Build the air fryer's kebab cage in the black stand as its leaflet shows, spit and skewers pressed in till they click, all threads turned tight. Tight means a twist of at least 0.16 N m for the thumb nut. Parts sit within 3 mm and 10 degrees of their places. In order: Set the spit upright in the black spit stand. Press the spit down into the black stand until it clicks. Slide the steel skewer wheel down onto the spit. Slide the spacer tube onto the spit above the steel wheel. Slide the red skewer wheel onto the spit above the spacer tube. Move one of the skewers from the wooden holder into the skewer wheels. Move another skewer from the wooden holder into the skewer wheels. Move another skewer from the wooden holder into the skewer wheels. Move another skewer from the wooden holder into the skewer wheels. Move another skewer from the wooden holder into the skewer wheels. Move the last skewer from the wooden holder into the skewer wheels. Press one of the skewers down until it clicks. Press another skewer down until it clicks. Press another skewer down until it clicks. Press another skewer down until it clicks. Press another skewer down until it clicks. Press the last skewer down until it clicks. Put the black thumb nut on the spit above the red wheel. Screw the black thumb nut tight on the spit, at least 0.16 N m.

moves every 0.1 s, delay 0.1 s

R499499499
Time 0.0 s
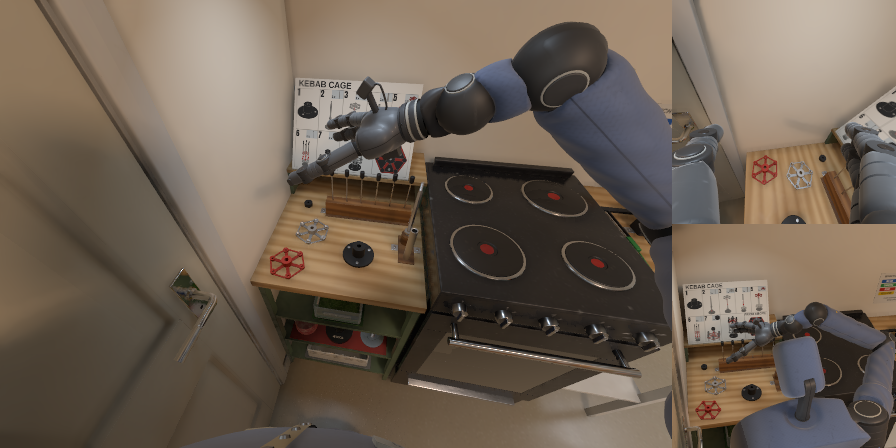C547 R493567364420547538540494592153t500408677i515590678m485590678e653581325

B495498505
B483493517
R498498497 B469486531
B459481542
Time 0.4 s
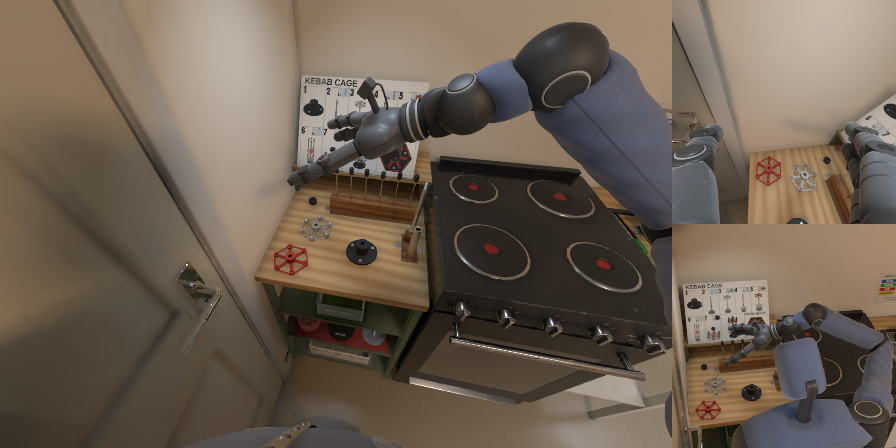C547 R493568363420547537539494592153t500408677i515590678m485590678e654581323

B455480545
B459482541
B470487531
B484493517
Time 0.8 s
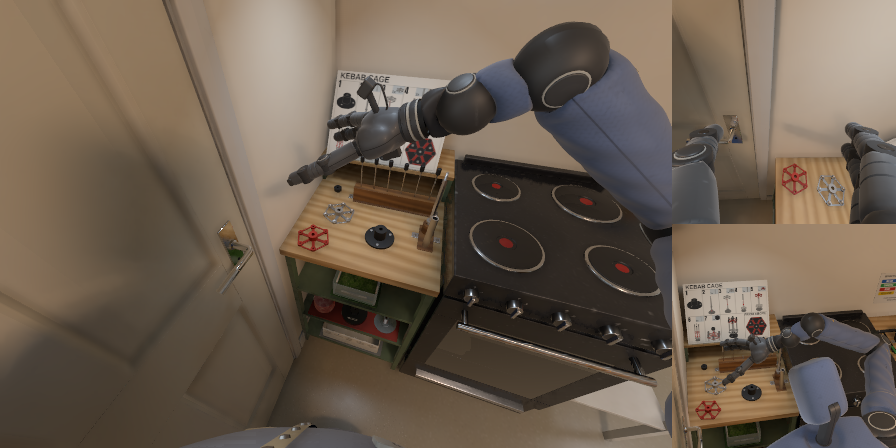C546 R493567364420547538540493592153t500408677i515590678m485590678e654581326

hold
hold
hold
hold
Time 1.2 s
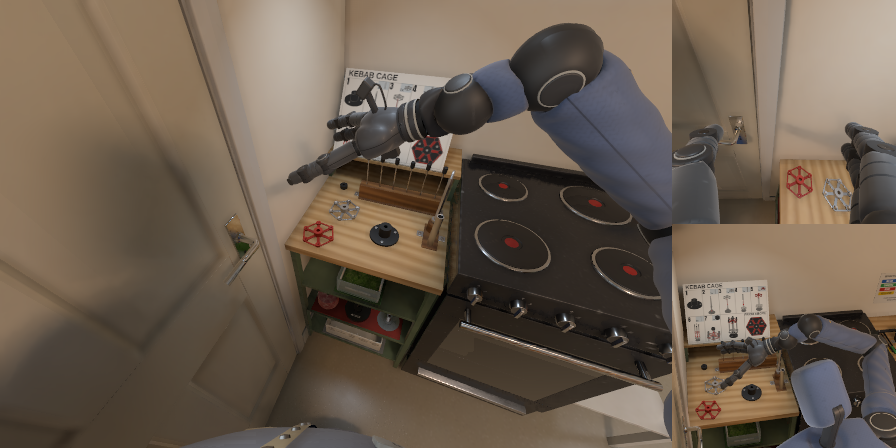C547 R493568364420547538540494592153t500408677i515590678m485590678e652581325

hold
hold
hold
R509502504496502497500t500502500i500498500m500498500
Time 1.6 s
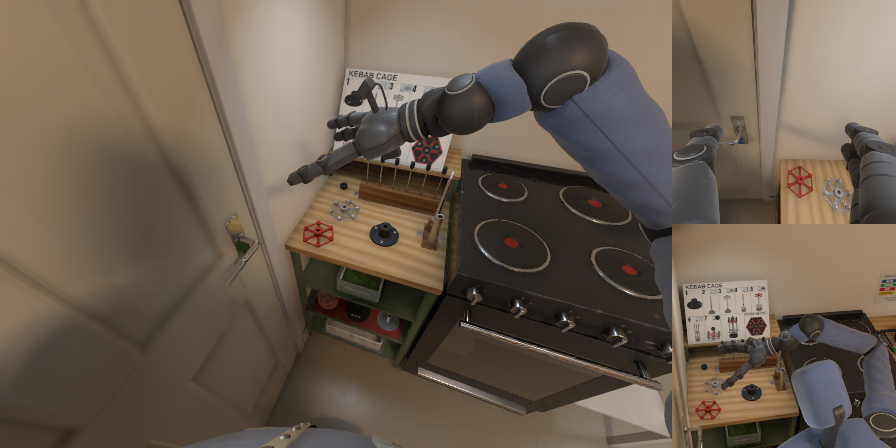C547 R493567364420547538540494592153t500408677i515590678m485590678e653581325

R521505508492505495500t500511500i500489500m500489500
R531506511489507493500t500512500i500488500m500488500
R537509513487508491500t500510499i500489499m500489499
R540509516486509490500t500508499i500490499m500490499
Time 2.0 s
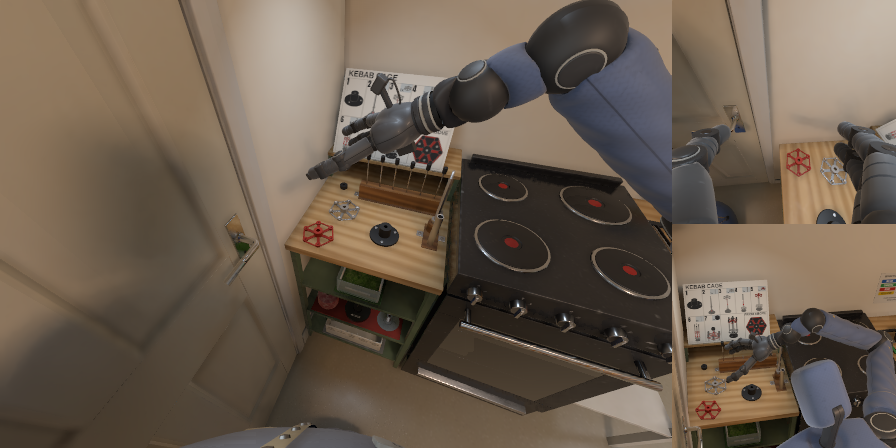C547 R503570368427557537546502589137t500419677i515579679m485579679e656576323

R538510516486510489500t500507500i500489500m500489500
R538510516487510489500t500506500i500488500m500488500e510467493
R537509516487510489500t500506500i500488500m500488500
R538508515488511489500t500507500i500488500m500488500e513453488
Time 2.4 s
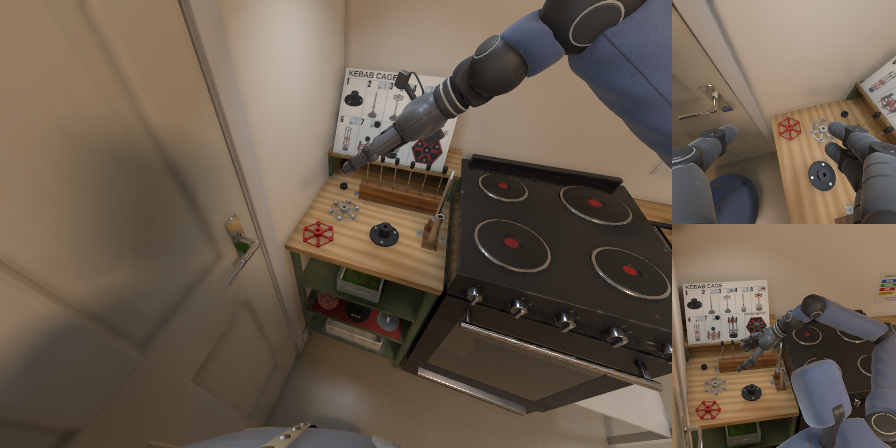C547 R521576375441574533559511580115t500428677i515565678m485565678e660564320

R537509515489512489500t500508500i500488500m500488500e513449486
R538508515490512489500t500509500i500488500m500488500e509448486
R536510515490512489500t500509500i500488500m500488500e504448488
R537509515490512489500t500509500i500488500m500488500e501447488
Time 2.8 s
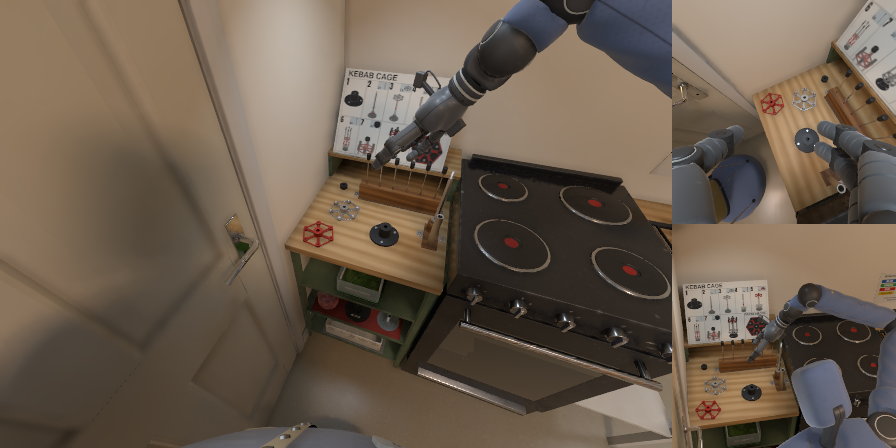C547 R538580382458586528573514567091t500437677i515551678m485551678e664544315

R537509515491513489500t500509500i500488500m500488500e496448490
R538509516492513488500t500509500i500488500m500488500e492447492
R538510516492513488500t500511500i500488500m500488500e487447494
R538510516492514488500t500512500i500488500m500488500e482448496
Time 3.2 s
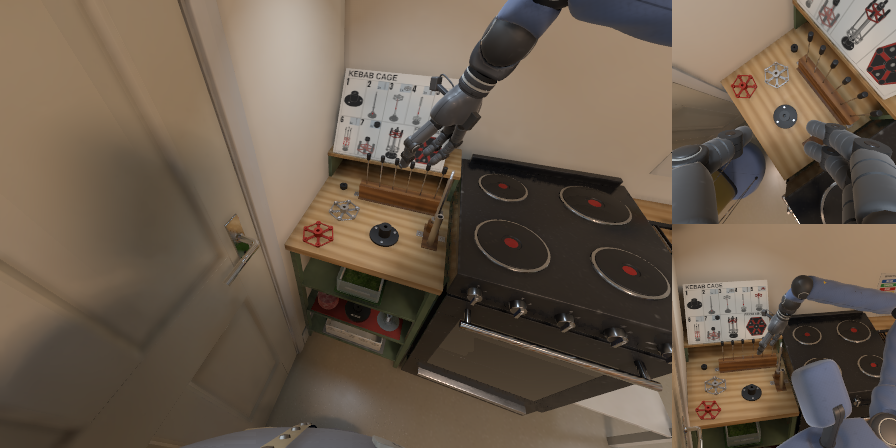C547 R555586389476595522586510550066t500448677i515537678m485537678e663521311

R538510516493514487500t500512500i500489500m500489500e478449498
R538509515494514487500t500512500i500495500m500495500e473450501
R538509515495514487500t500512500i500496500m500496500e468451503
R533508514496512488500t500512500e468459505
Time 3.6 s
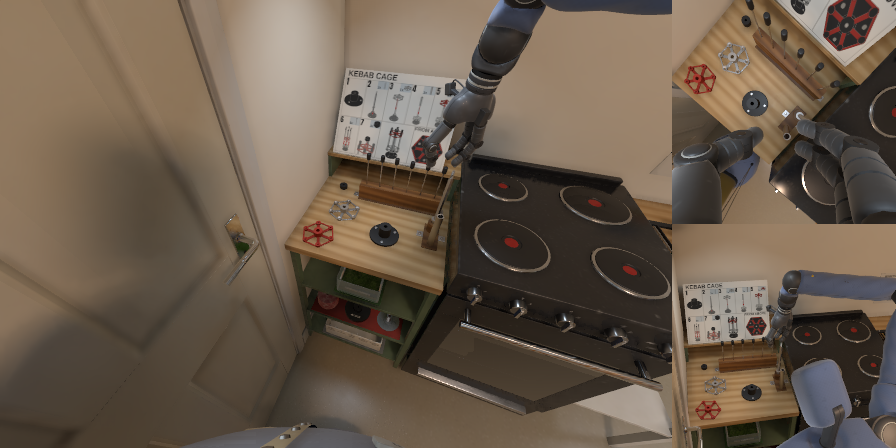C547 R573591396496599514595499530040t500463677i515526678m485526678e654499310

R526507511497509490500t500503499i500496499m500496499e471470507
R516504506498506493500t500512496i500488497m500488497e480482506
R505501502t500503499i500498499m500498499e490493504
Rt500512497i500494498m500494498
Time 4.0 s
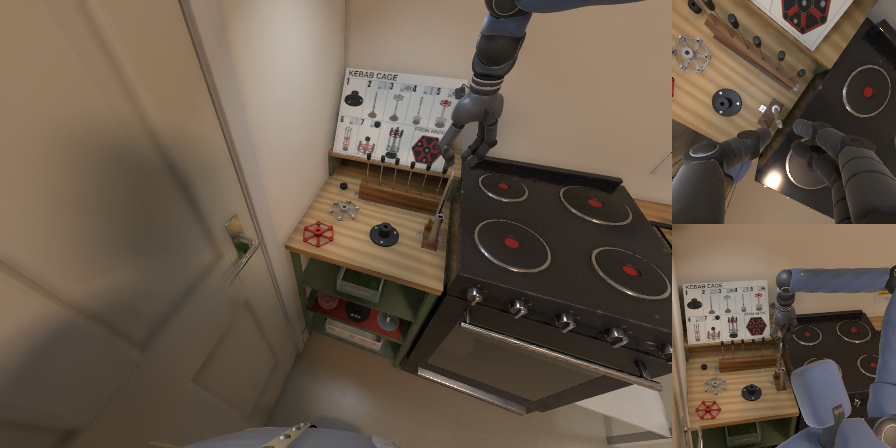C547 R583593400509599509598489519021t500475675i515518677m485518677e643485311

Rt500499502i500506502m500506502
hold
hold
hold
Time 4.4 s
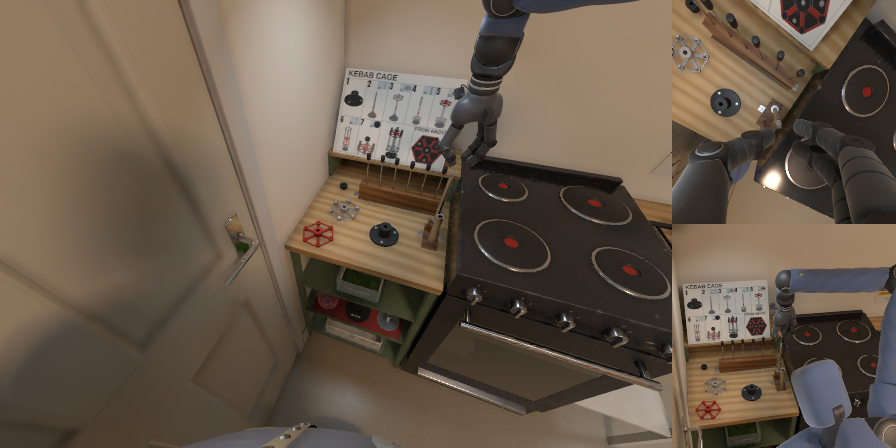C547 R583594401510599509598489519024t500476676i515522678m485522678e642484311

R497498498
R496498498
hold
hold
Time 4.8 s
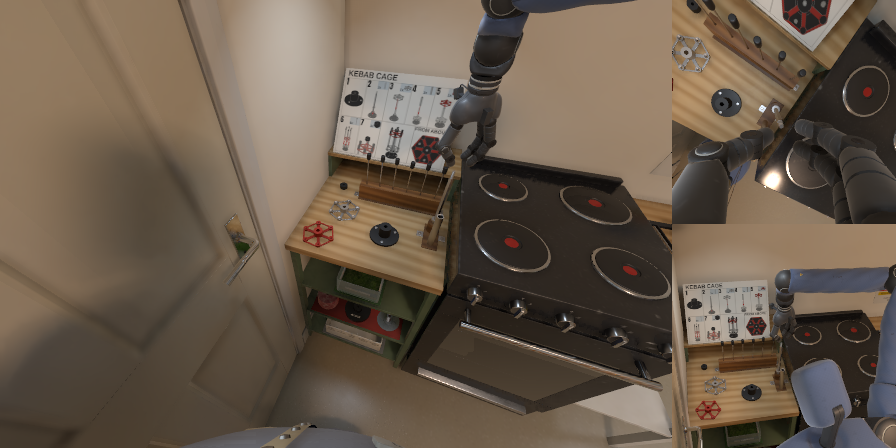C547 R582593400510599509598489519026t500475676i515523678m485523678e642484311

R499498499
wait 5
R498511498
R497524497501500500500
R498534497
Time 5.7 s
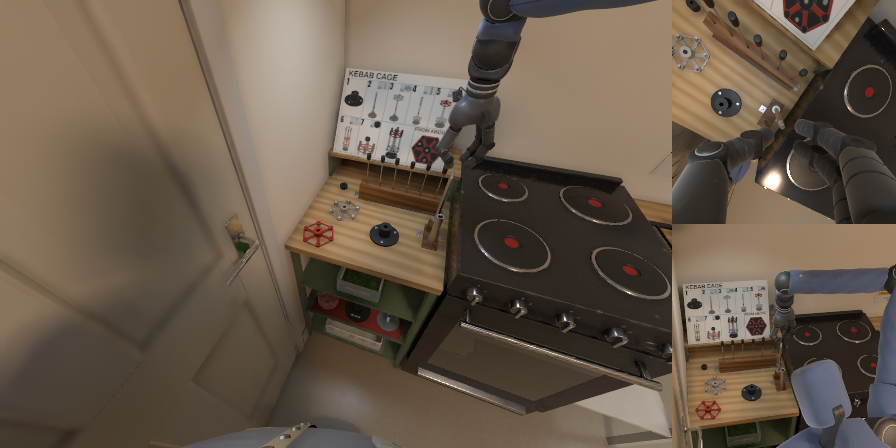C547 R582597400510599510598489519026t500475676i515523678m485523678e642485312

R498537498
R498540499
R498539499e504522511
R498536499e503520510
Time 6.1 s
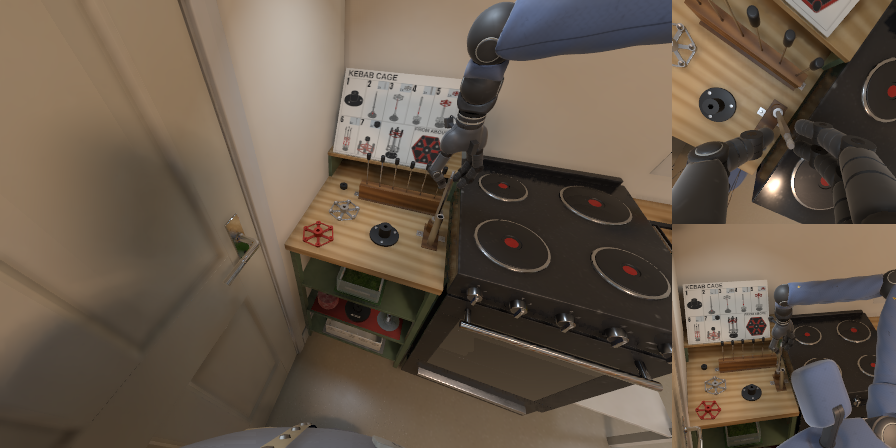C547 R582614400510599510598489519026t500475676i515523678m485523678e644494316

R498531498i500499500m500499500e503519509
R499525498t500501500e503516507
R499518499
R499509499
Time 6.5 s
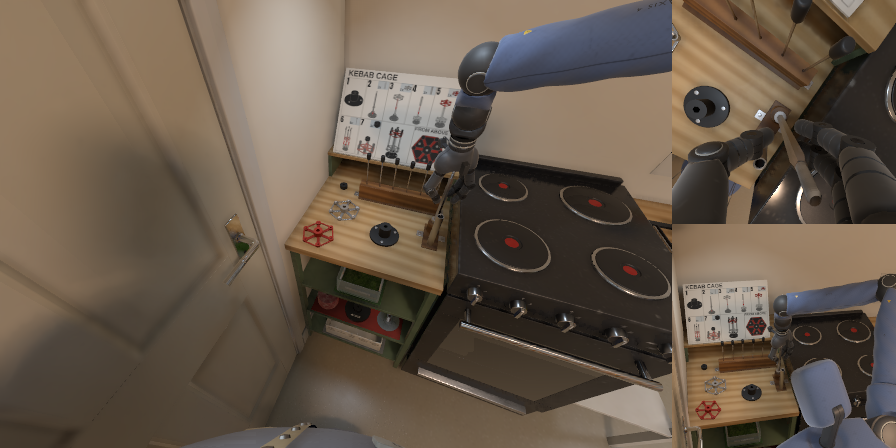C547 R582627400510599510598489519025t500476676i515523678m485523678e644500320

hold
hold
hold
R498498500
hold
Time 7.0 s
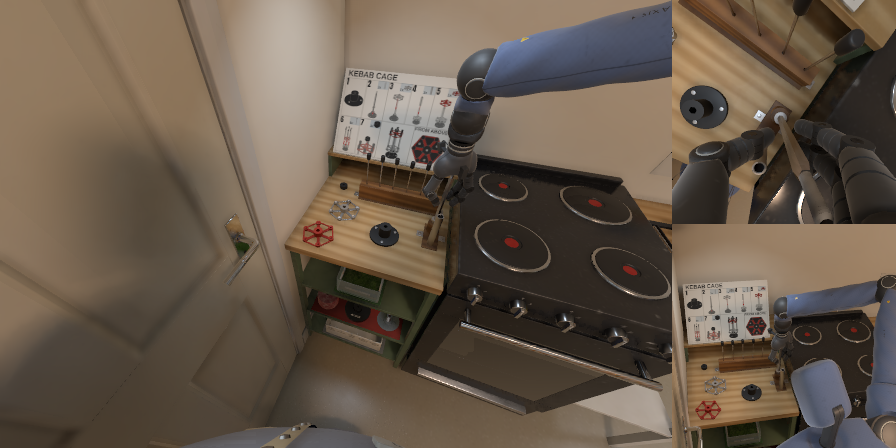C547 R582628400510599510598489519024t500476676i515523678m485523678e644502321

R499498500
hold
hold
hold
hold
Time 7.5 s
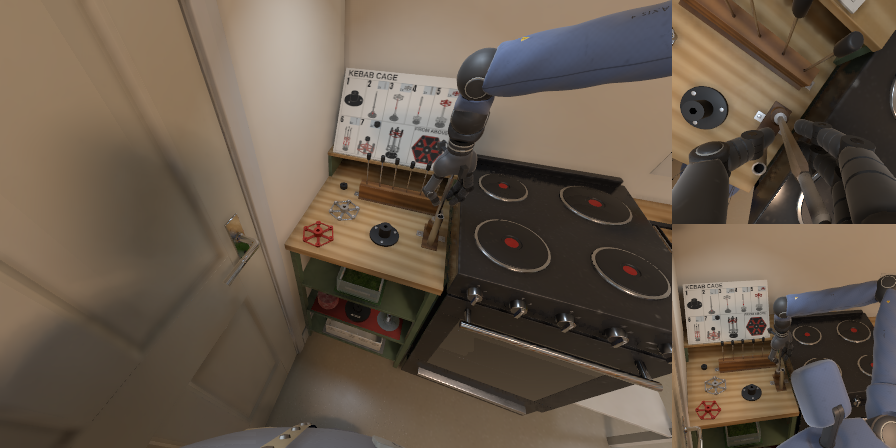C547 R582628400509599510598489519024t500476676i515523678m485522678e644502321

R499499499499500499500t500504500i500495500m500495500
hold
Rt500504500i500495500m500495500
R499498499t500504500i500495500m500495500
Rt500504500i500495500m500495500
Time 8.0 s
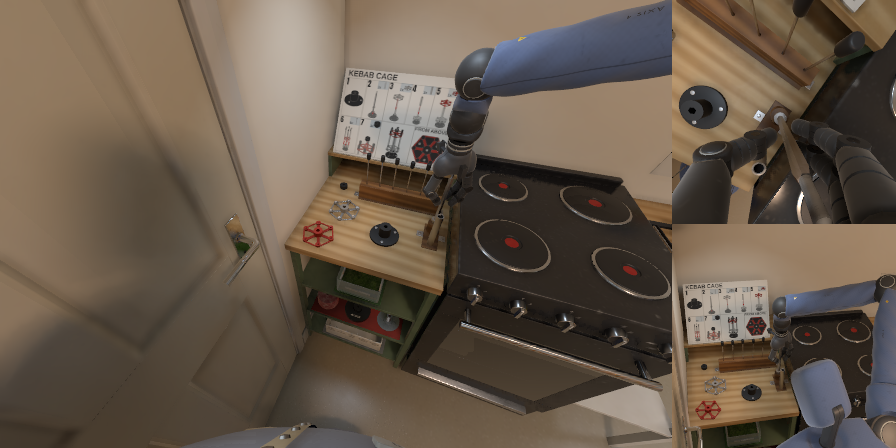C547 R582628400510599509597488519016t500480676i515518678m485518678e643502321

Rt500504500i500494500m500494500
Rt500504501i500494500m500494500
Rt500504501i500494500m500494500
Rt500501499i500498499m500499499
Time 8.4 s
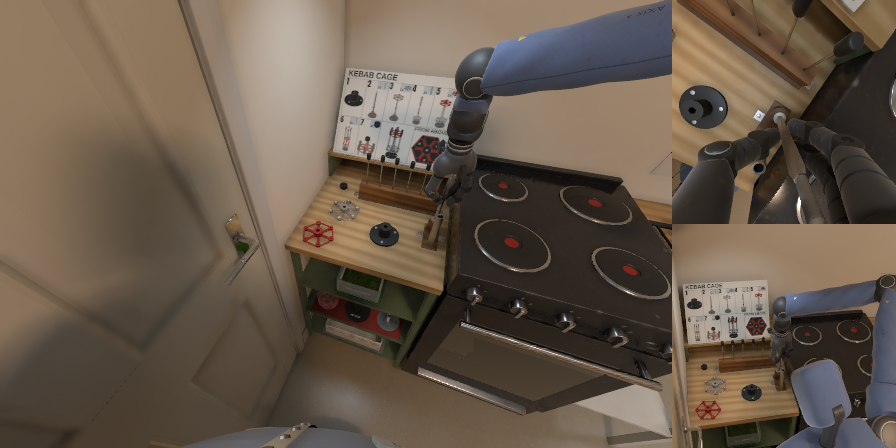C547 R582628400510599509597488519006t500484677i515513679m485512678e643502321

Rt500512494i500489495m500492496
Rt500523487i500480490m500484491
Rt500531482i500474486m500478488
R498496499t500528484i500473486m500484491
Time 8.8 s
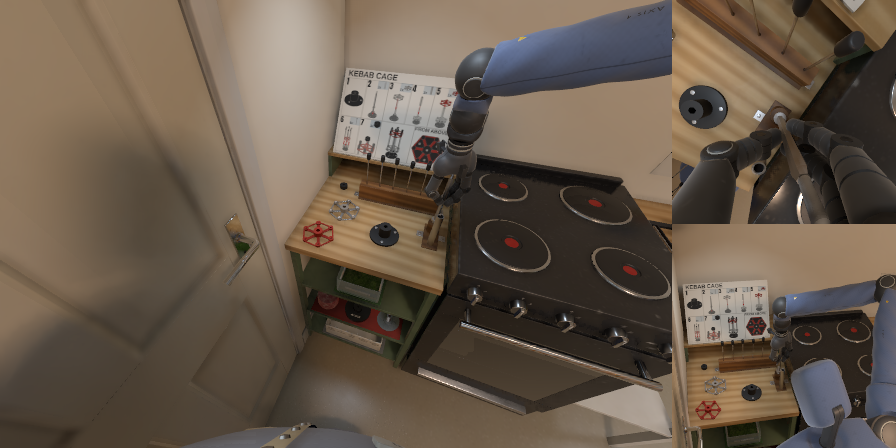C547 R582628400510599509597488519000t500488675i515512679m485503675e643502321

R498484499t500525486m500489494
R498469499t500519490i500477489m500493497
R495458499t500514493i500481492m500497499
R489456498500501500500t500512495i500484493m500499500e492479494
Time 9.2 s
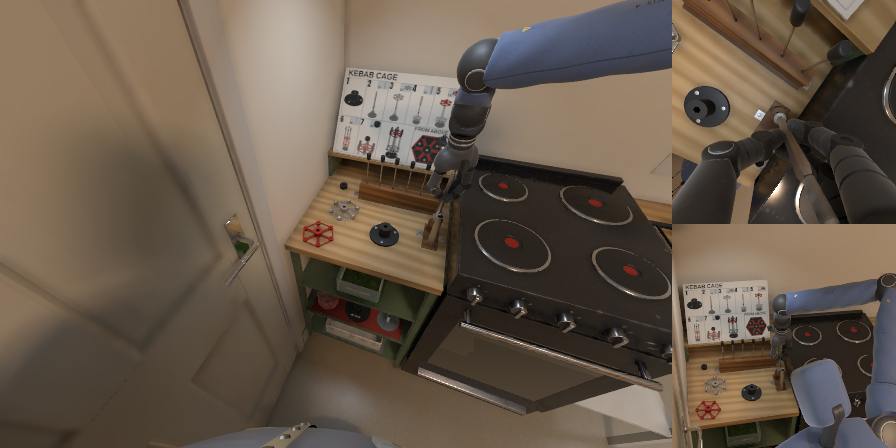C547 R581623400510599509597488519000t500489675i515512678m485499673e643499319

R471471495500503500500t500515493i500481491m500496498e482485506
R453489493500505500500t500519491i500478490m500493497e474493518
R443499493500505500500t500522488i500476488m500491495e468498524
R443499493500505500500t500524486i500474486m500489494e467499524
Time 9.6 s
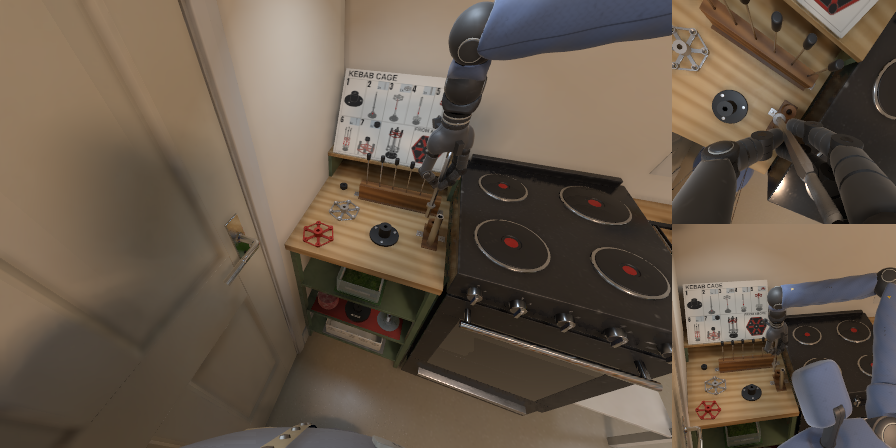C547 R570611398510599509598488515000t500489675i515512679m485500673e636492322

R444498491500505500500t500527485i500471485m500487493e466500523
R447498490500504500500e463492519
R457501492500503500500e464485512
R469502495500503500500i500470485e474491509
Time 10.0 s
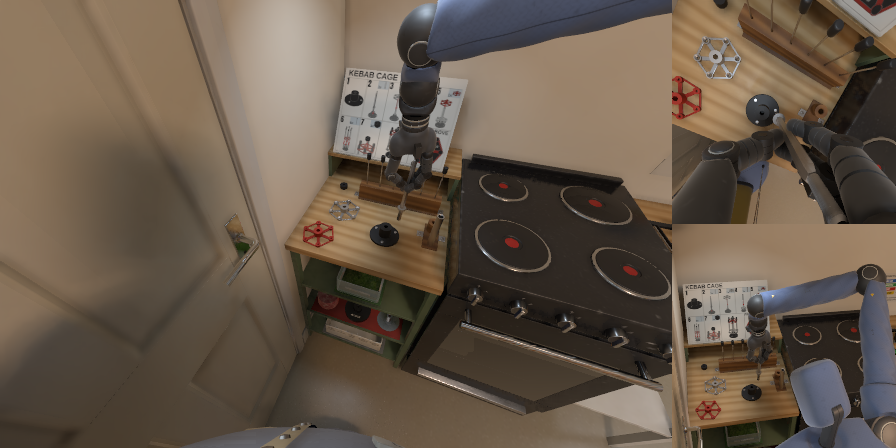C547 R547611395511599508599488508000t500489675i515512678m485498673e621489330

R485502497e490500506
Re500503502
R500499499
hold
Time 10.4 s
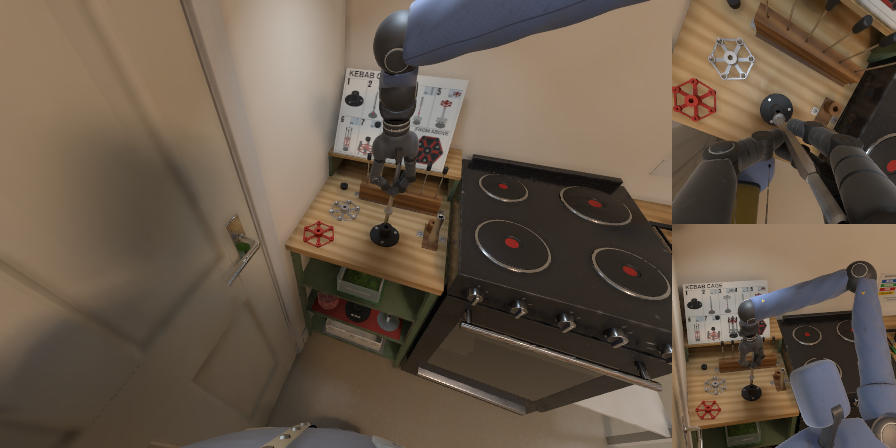C547 R540613394512599508599488505000t500490675i515512679m485498673e614486332

hold
hold
hold
R499498498
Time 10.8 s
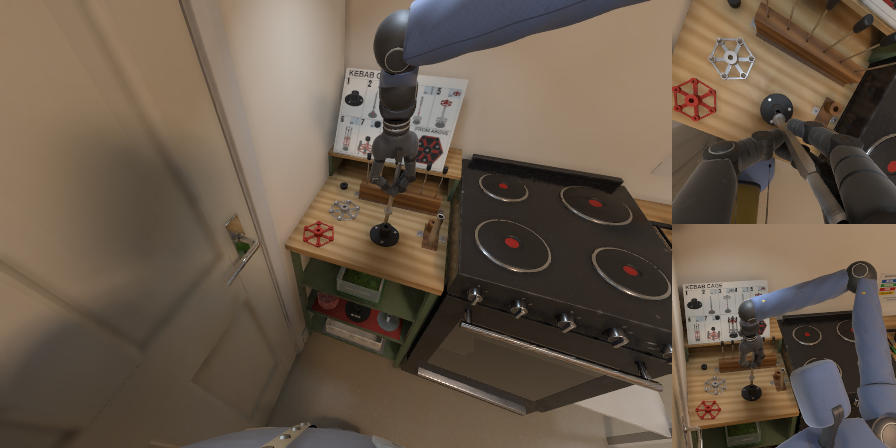C547 R540613393512599508599488505000t500490675i515512679m485498673e614486333

hold
hold
hold
R498505500502500499500
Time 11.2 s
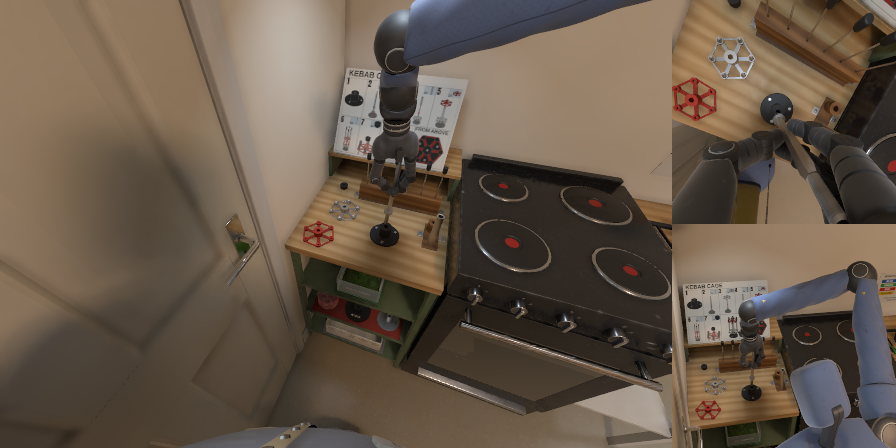C547 R540613393512599508599488505000t500490675i515512679m485498673e614486332

R498512501502500497500
R498513501502500497500i500469483
R498509500
R499507499
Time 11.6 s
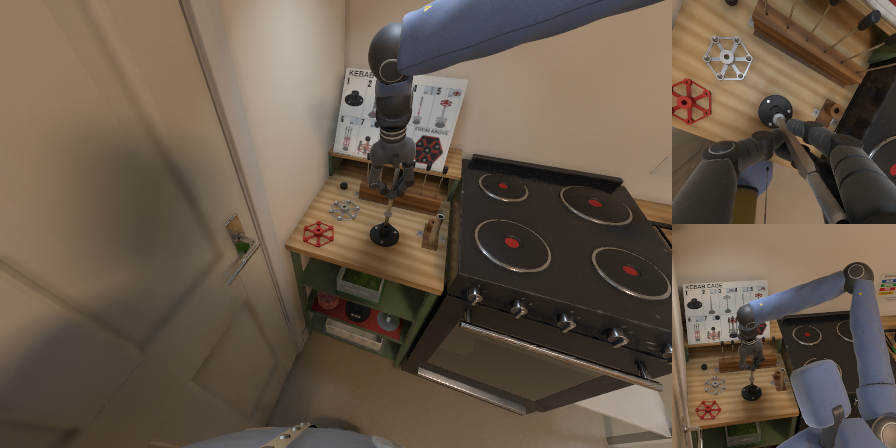C547 R539617394514598510599485505000t500490675i515512679m485498673e612488335

R500506498
R500506498
hold
hold
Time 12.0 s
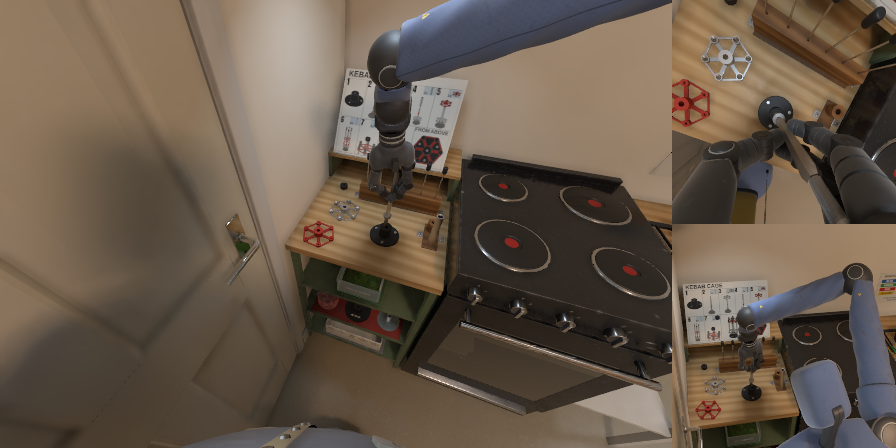C547 R539619394514598511599485505000t500490675i515512678m485498673e612489336

R500501501
R500499502
R499502501
R499505499
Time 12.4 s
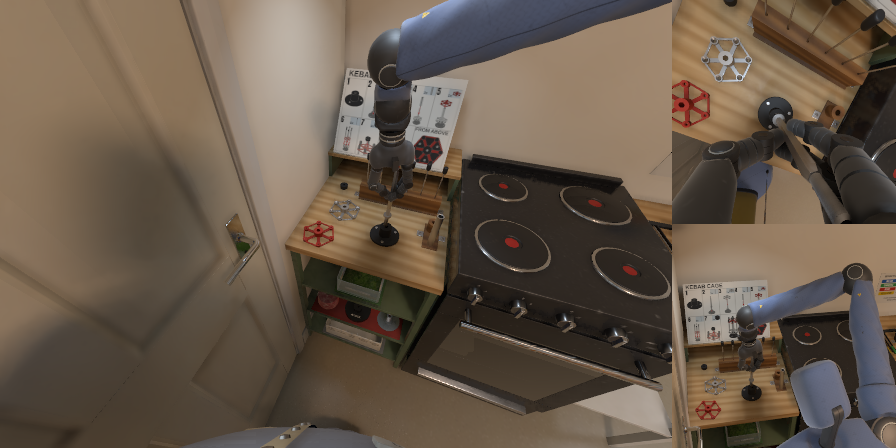C547 R539618395514598511599485505000t500490675i515512678m485498673e612489336

R499506498t500525486
hold
hold
hold
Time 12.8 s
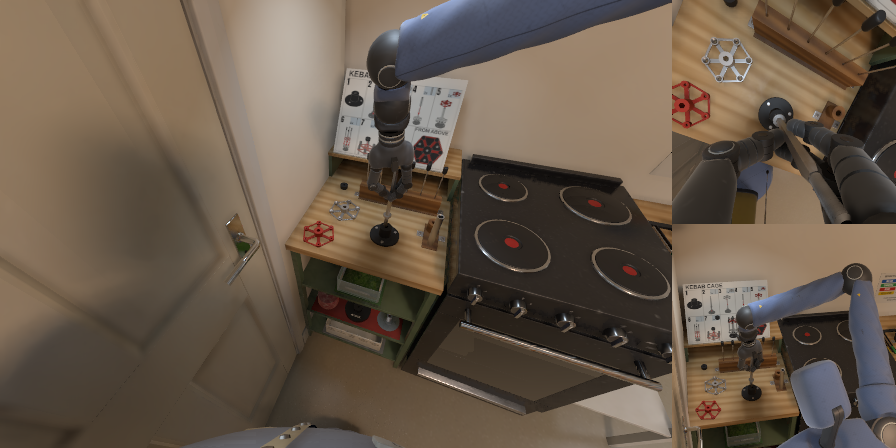C547 R539619395514598511599485505000t500490674i515512678m485498673e611490336

R501501497e499500500
R501498494
R500501494
R499505496
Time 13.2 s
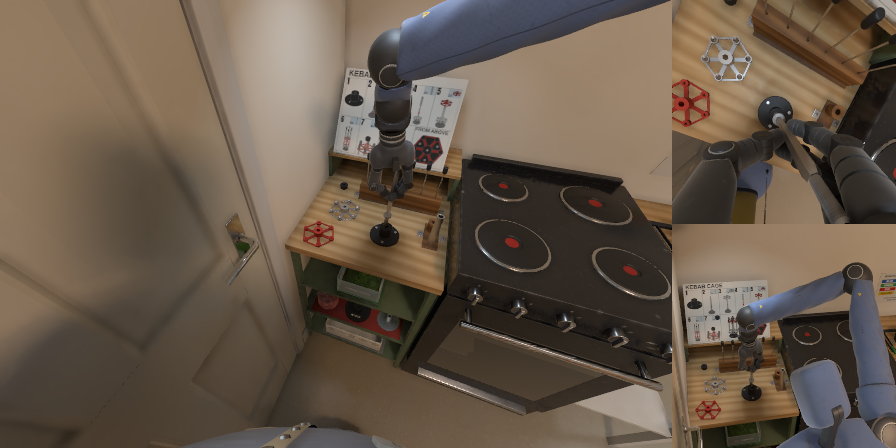C547 R539618394514598511599485505000t500490675i515512678m485498673e611488335

R499506497
hold
hold
hold
R500501499499499500500
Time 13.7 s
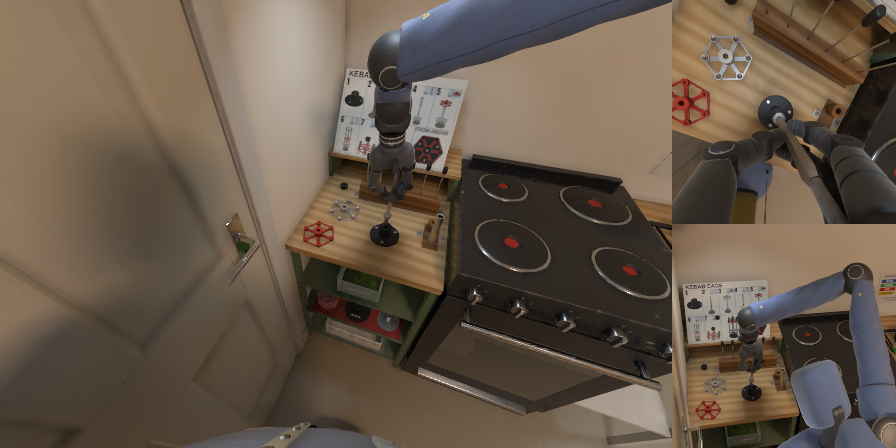C547 R539619394514598511599485505000t500490674i515512678m485498673e612489336

R500497499499498500500t500524487i500468483
R500496499499497500500
R499497499500496499500
R499497499500496499500
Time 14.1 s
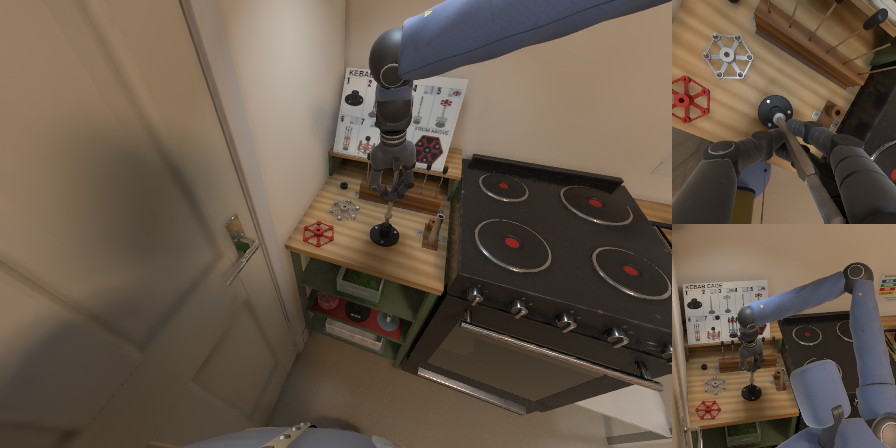C547 R540618393514598511599485508000t500490675i515512678m485498673e612488334

R499497499500496500500
R499498499500496500500
R499499499500496500500
R499499500500496500500
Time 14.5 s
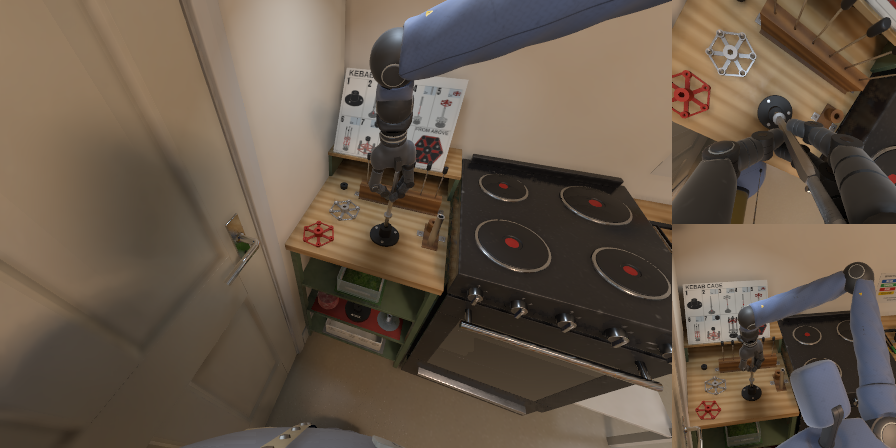C547 R540618393514598512598485514000t500490675i515512678m485498673e612488334

R499499500500496500500
R499502499
R499506499
hold
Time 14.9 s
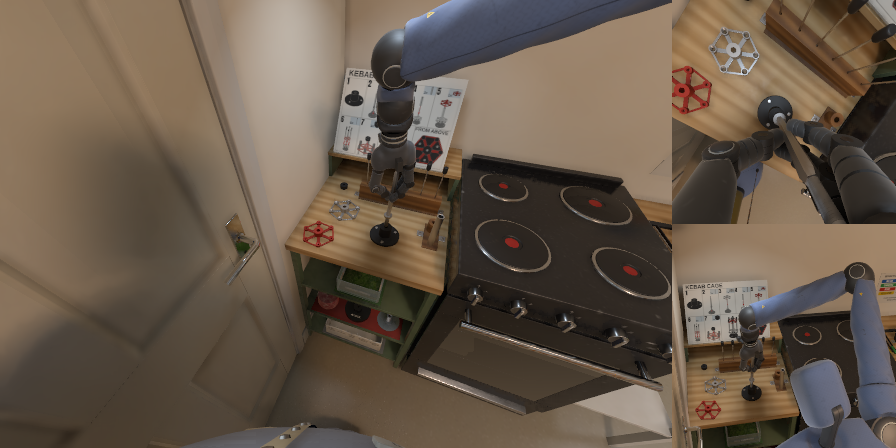C547 R540618394513598512597485519000t500490675i515512678m485498673e613488334

hold
hold
R499501500500501500500
R499497499500502500500
